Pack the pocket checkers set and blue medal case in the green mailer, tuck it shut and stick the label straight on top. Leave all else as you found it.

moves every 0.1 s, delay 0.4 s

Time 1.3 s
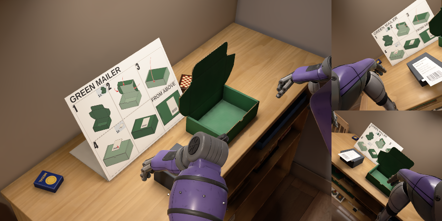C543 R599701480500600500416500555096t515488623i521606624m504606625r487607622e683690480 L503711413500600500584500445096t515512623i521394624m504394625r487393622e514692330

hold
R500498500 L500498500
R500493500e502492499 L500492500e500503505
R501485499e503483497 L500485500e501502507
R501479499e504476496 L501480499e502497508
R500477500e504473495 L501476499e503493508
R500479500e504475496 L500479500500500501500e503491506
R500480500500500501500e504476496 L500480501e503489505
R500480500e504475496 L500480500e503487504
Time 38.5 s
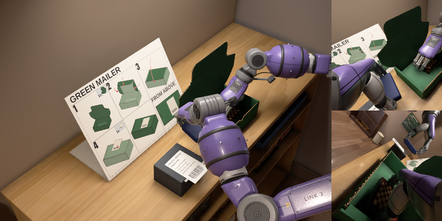C543 R556753524484598513437500422090t515494624i521600625m504599625r487599622e649706531 L524724475517598512558500419070t515495624i521410625m504410625r488410622e555704384

hold
hold
R500483500
R500466500
R500458500i500499500
R501458500t500503500i500498500m500497500r500498500
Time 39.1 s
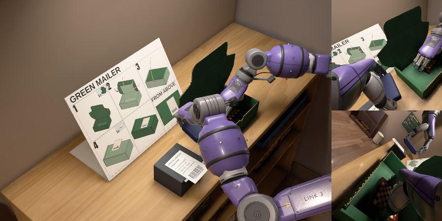C543 R556753524484598513437500422096t515491624i521604625m504603625r487603622e649706531 L524724475517598512558500419070t515495624i521410625m504410625r488410622e555704384

R503462502499501500500t500508500i500493500m500492500r500492500e501483509
R507467504497504499500t500511500i500488500m500488500r500489500e505485510 L503500501
R514477509492512497500t500511500i500488500m500488500r500489500 L521501504500497500500
R522485513488520496500t500511500i500488500m500488500r500489500 L540502508500494500500
R526491516486523495500t500512500i500488500m500488500r500488500 L547502512500493500500
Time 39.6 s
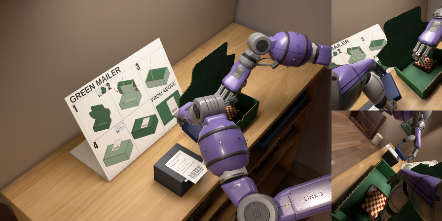C543 R556736524484598513437500422092t515494625i521601625m504601625r487601622e649700534 L524724475517598512558500419070t515495624i521410625m504410625r488410622e555704384

R528493517485524495500t500512500i500488500m500488500r500488500 L545503515500494500500
R527495516485524495500t500510500i500488500m500488500r500488500 L532503522500494500500
R526496515485524495500t500509500i500488500m500488500r500488500 L520503530500494500500
R524498511485524497500t500509500i500495500m500495500r500495500 L507502539500494500500
R520501507486524499500t500503500i500496500m500496500r500495500 L497502544500494500500
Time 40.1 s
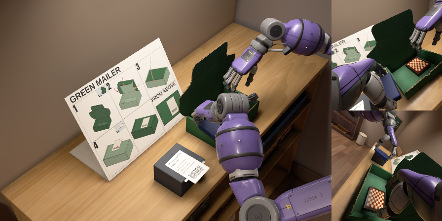C543 R566726530492600499417493445054t515512625i521581625m504581625r487582622e658696539 L540725479516598513565500424070t515495624i521410625m504410625r488410622e557708385

R517504502487524503500t500504500r500498500 L492505545500494500500
R514507497488524507500t500504499i500496500m500498500e543499498 L491509541500494500500
R512509493489525510500t500502500i500499500e543500495 L493519528
R510510490490525510500 L496528515
R508511488490524510500 L497535504
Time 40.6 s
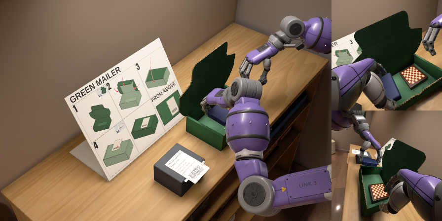C543 R579725535491597476401488488030t515524625i521568625m504569625r487569622e676697542 L546727498515598515573500431070t515495624i521410625m504410625r488410622e560711402

R507511488489524510500 L499538501e507513494
R507511488488524510500 L500536500e507511493
R507511488489523509500 L500533499e508511495
R505506493494515506500 L500523499e506508497
L500518499t500484499i500509500m500504500r500503501e504506498
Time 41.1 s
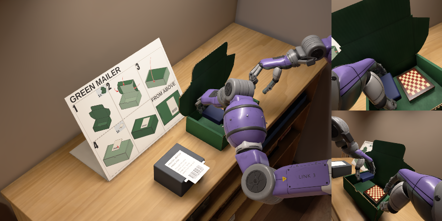C543 R583730530462587469410474535026t515526625i521567625m504567625r487568622e697698539 L543740508514598515575499434070t515495624i521410625m504410625r488410622e564713412

L499508500t500494500i500503500m500501500r500501500e502502499
Lt500501500i500499500m500499500r500499500e501501500
Lt500501500i500499500m500499500
Lt500501500i500498500m500498500r500498500
Lt500502500i500497500m500497500r500497500
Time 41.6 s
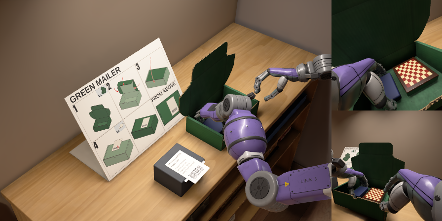C543 R585732526445578471426470560026t515526625i521567625m504567625r487568622e705709530 L543753508514598515575500434070t515495624i521410625m504410625r488410622e567717410

Lt500506500i500495500m500494500r500494500
Lt500505500i500497500m500497500r500497500
hold
Lt501500500
L500497500t500499500
L500481501
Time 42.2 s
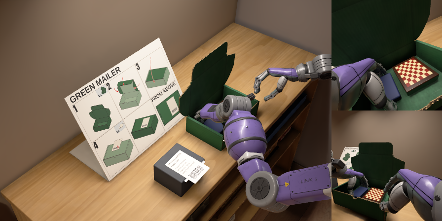C543 R585733526445578471426471560026t515526625i521567625m504567625r487568622e704709530 L543754508514598516575500434079t515500624i521406625m504406625r488406622e567718410

L500462501
L500453501
L500453501t500496500i500504500m500503500r500502500
L499449503499499502500t500490500i500510500m500509500r500508500e487477513
L499448506498499503500t500487500i500513500m500512500r500511500e488473517
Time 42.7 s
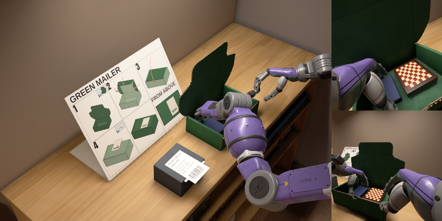C543 R585733526445579471426471560026t515526625i521567625m504567625r487568622e704709530 L543748508514598516576500434083t515502624i521404625m504404625r488404622e567717410

L500447507497499504500t500487500i500513500m500512500r500511500e490470521
R499500499 L500447508497499504500t500488500i500513500m500512500r500512500
R494502493 L499447508497499504500t500490500i500512500m500512500r500512500
R489504487 L499449508497499504500t500491500i500511500m500512500r500512500e490458518
R486504483 L498449509498499505500t500492500i500504500m500505500r500505500e491453516
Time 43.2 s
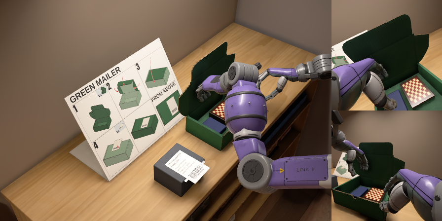C543 R585732526445579471426471560026t515526625i521567625m504567625r487568622e704709530 L543722510511598514576501435060t515491624i521416625m504415625r488414622e561706416

R486504482 L496450511498499505500t500498500i500503500m500504500r500505500e494450515
R486504483 L491458518t500498500m500502500e501456520
R486505483 L484468524499500501500m500501500e507464522
R486504483 L480481525t501491498i500505499m500503499
R487504484 L480491522t500499500i500501500m500501500
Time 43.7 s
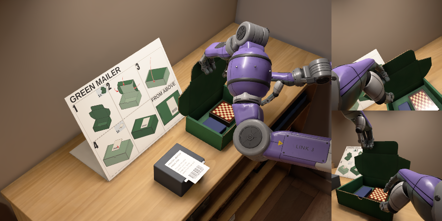C543 R580734521445579471426471560026t515526625i521567625m504567625r487568622e700714528 L542695514502599510577505437030t515476624i521431625m504430625r488429622e556687426

R491503489 L487498514t500495499i500503499m500502499
Lt500502501i500498500m500499500
Lt500502501i500498501
hold
hold
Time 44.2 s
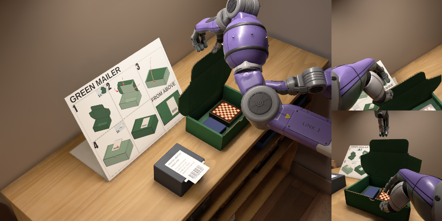C543 R573736512445579471426471560026t515526625i521567625m504567625r487568622e691723523 L533683525501600508577504437023t515472624i521435625m504433625r488432622e560669437

hold
L499500500
L499500501
hold
hold
hold
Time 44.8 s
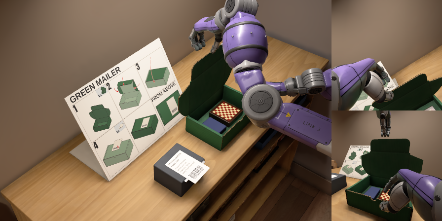C543 R573736512445579471426471560026t515526625i521567625m504567625r487568622e690724522 L533683525500600509577505437026t515474625i521433626m504433625r488432622e560669438

R497506495 L500509498
R493513491499501500500 L500519497500501500500
R491515491 L500523499
R491514494 L500521501
R491513496 L501513501
R492512495t500504500i500497500m500497500r500497500 Lt500496500i500504500m500502501r500503500
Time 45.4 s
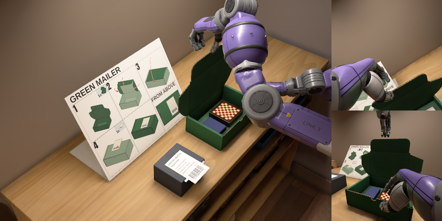C543 R573737511445579471426471560026t515526625i521567625m504567625r487568622e690724521 L533684525500600509577505437026t515474625i521433626m504433625r488432622e560669438

R495507497t500506500i500495500m500495500r500494500 L500500500t500494500i500506500m500504501r500506500
Rt500506500i500494500m500495500 Lt500494500i500507500m500505500
Rt500505500i500494500m500495500r500494500 Lt500495500i500507500m500506500r500506500
Rt500505500i500494500m500495500r500494500 Lt500495500i500507500m500506500r500506500
Rt500505500i500494500m500495500r500494500 Lt500495500i500507500m500506500r500506500
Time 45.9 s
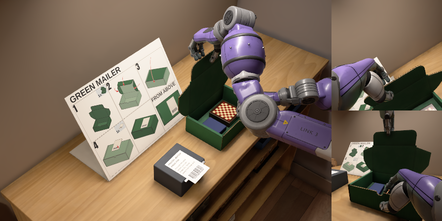C543 R568745508445578471426471561025t515527625i521566626m504567625r487568622e686729516 L533692525500600509577505436025t515473625i521434626m504433625r488433622e560675436

Rt500505500i500494500m500495500r500494500 Lt500495500i500507500m500506500r500506500
Rt500505500i500494500m500495500r500494500 Lt500495499m500506499r500506500
Rt500506500m500494500r500495500 L500501500501500501500t500496500m500506500r500505500
Rt500506498i500495498m500499499r500495499 L502502498506500508500t501489496i499508497m500502498r500506499
Rt501517493i499489495m500497498r500496499 L505503495512500514500t502478491i498514494m501504497r500504498
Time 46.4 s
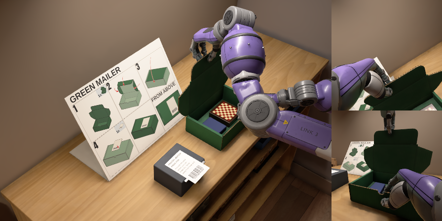C543 R567745507445578471426471561007t515536625i521557626m504558626r487558622e686730515 L533692525500600509577505436006t515464625i521445626m504442626r488442622e560675436

Rt502527487i498483492m500495496r500497500 L506504493515500517500t504470485i498518491m501506495r501505497
Rt503529485i498481491m501494496r501496498 L507505493516500518500m500506497r501506497e491526472
Rt503528486i499480491m501493496r502494497 L507506494515499518500i499519492m500507497r501505498
Rt504527487m501493497r502493497 L506508494515499518500t503473487i498520491
Ri498480491r501495497 L506509495515500518500r502507497
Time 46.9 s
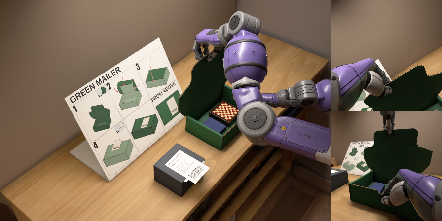C543 R567745507445578471426471561000t516539625i521554626m504553625r487550622e686730516 L533692525490598517575519437000t515461624i521449626m504447625r487448622e558680432

Rt502527487 L505512495516500519500
R499500499 L505516495516500519500
L505520496515500518500e509530482
L504524497513500516500e510527485
Rt501521491i499485494m500495498r501497498 L502527498511500513500t502479491i498515493m500505497r500505498e512525488
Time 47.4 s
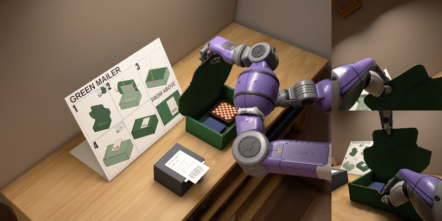C543 R568745508445578471426471561000t517541624i523553626m505552624r488550622e686729516 L536693523460581542563558448000t515460624i522448626m504448625r487447622e555693419

Rt500507497i500495498m500498499r500499500 L500527499509500510500t501493498i499505498m500502499r500501499e512522492
Rt500499500i499500500m500501500r500501500 L499526500506500507500t500501500i500499500m500499500r500499500e511517495
Rt500499500i499501500r500501500 L498524502504500504500i500498500r500498500e508512499
Rt500499500i500502500m500502500r500502500 L497520502502500502500t500501499i500498500m500498500r500498500
Rt500498500i500502500m500503500r500503500 L500511498499500499500t500501500i500499500m500499500r500498500
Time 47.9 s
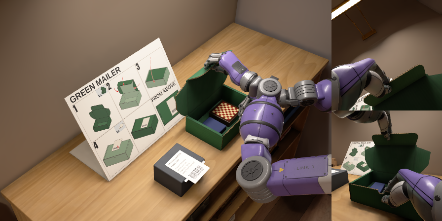C543 R567745508445578471426471561000t516541624i522554626m505552624r488550621e686729516 L538699521439552560540585466000t515460624i522448626m504447625r488448622e559707411

Rt500494500i500507499m500506500r500507500 L504500493497500496500t500504499i500495499m500497499r500493500
Rt500490500i500512499m500510500r500512500 L506492487496500494500t500510499i500488498m501491499r500487499
R501499501t499492500i500508499r500511500 L506489483495500493500t500511500i500486498m501490499r500488499
R507490504 L505487476494501491500t500506501i499488498m501490500r500494500
R514480509t499498500m499502501r500503500 L505486470493501490500t500502501i499496500m500493500r500498500
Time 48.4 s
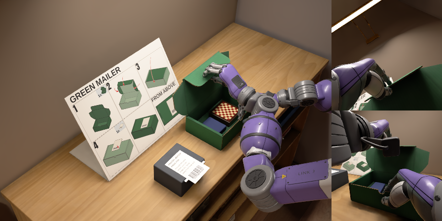C543 R567745507445578471426471561003t516538624i521557626m505555625r488553622e686730515 L538707521435543563533590472007t515465624i522443627m504442625r487444622e563713409

R515473514500501499500t500496500i500502500m499504500r500504500 L502486468494501487500i499502501e486484476
R513473520498501498500m500503500 L497489471495500484500m499502501
R506472530495502497500 L488494477497498478500
R502471538493503495500 L480499481499496473500m500504500
R500469543493504494500 L475501482500495470500
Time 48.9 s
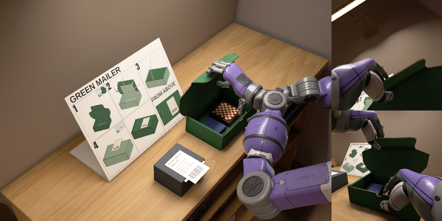C543 R570741509445578471426471561022t515529624i521566625m504565625r488566622e688727518 L542702510443557559545582463031t515475624i521428624m505429625r487431622e559710401

R500470542493504495500 L475501482500495470500e493486488
R501469542493504495500 L475501482500494470500e493485489
R501469543493504495500 L475501483500494470500
R500470544493504494500 L474503484500495469500
R497473541493503495500 L473504488500497471500
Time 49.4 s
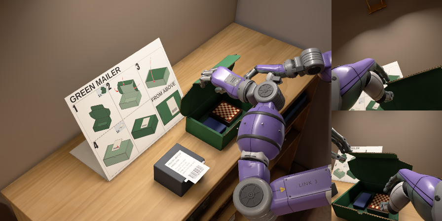C543 R574726525449579467428482567028t515525624i521568625m504568625r488569622e688715530 L536700497470578555575555463029t515475625i521431625m504431625r487431621e554703392

R490478537495499497500 L470505498501508480500
R483485535497495499500 L466507507503520489500
R478491530498492501500 L464508513505526495500
R477494527498492502500 L464507517506526497500
R484497518499494501500 L476505514505518499500
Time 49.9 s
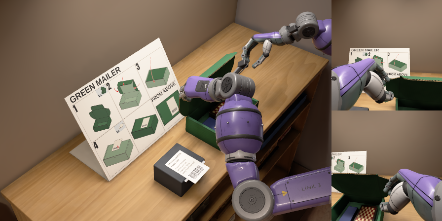C543 R574710547454579459431498573028t515525624i521568625m504568625r488569622e682703539 L524702489510584554595507471028t515475625i521431625m504432625r487431621e551697388

L491503506
L500501501501501501500
L501500500
hold
R499500501
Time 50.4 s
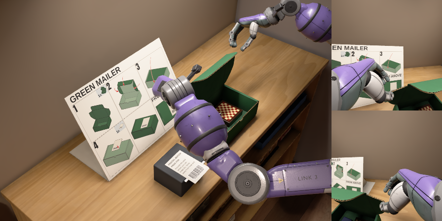C543 R564705562459576450423501564028t515525624i521568625m504568625r488569622e665697541 L508704495541577549578499437028t515475625i521431625m504432625r487431621e550692398

hold
hold
L501500500
hold
hold
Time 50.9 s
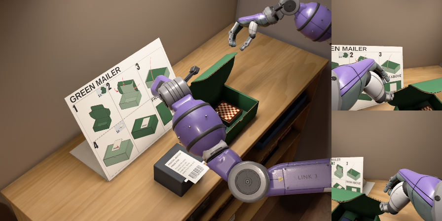C543 R564705562459577450423500564028t515525624i521568625m504568625r488569622e665697541 L508705495541576550577500436028t515475625i521431625m504432625r487431621e550692399

R496507496t500501500r500499500 L504507503t500499500i500501500r500501500
R492514492500499500500t500504500i500499500 L508513506m500501500
R491516491t500508499i500496500m500499500 L509516509
R492514492t500501500i500499500m499500500 L507514509
R493514491t500497500i500501500 L507514509
R494512492t500500501i500498500m500498500r500497500 L506512507t500497500i500503500m500502500r500502500
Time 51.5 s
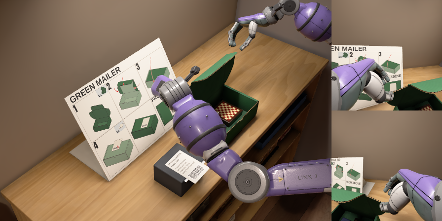C543 R563706561459577450423500564028t515525624i521568625m504568625r488569622e665697540 L508705495541577550577500436028t515474625i521431625m504432625r487431621e550693399

R496508494t500503500i500496500m500496500r500495500 L504507505t500494500i500505500m500504500r500505500
Rt500504500m500496500r500495500 L502503502i500505500m500504500
Rt500505500i500495500m500496500r500495500 Lt500495500i500505500m500504500r500505500
Ri500496500m500496500r500495500 Lt500495500i500505500m500504500r500505500
Rt500504500i500495500m500496500r500495500 Lt500495500i500505500m500504500r500505500
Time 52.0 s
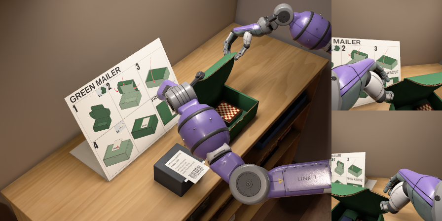C543 R559713557460577450422500563024t515528624i521566625m504567625r488567622e663701538 L512713500541577550577500436025t515473625i521433625m504433625r487432621e552697400

Rt500504500i500495500m500496500r500495500 Lt500495500i500505500m500504500r500505500
Rt500504500i500495500m500496500r500495500 Lt500495500i500505500m500504500r500505500
Rt500504500i500495500m500496500r500495500 Lt500494500i500506500m500505500r500505500
Rt500504500i500495500m500495500r500495500 Lt500494499i500506499m500505500r500505500
R500500500500502500500i500498500m500495500 L500500500500498500500t500499499i500501499m500505500r500504500
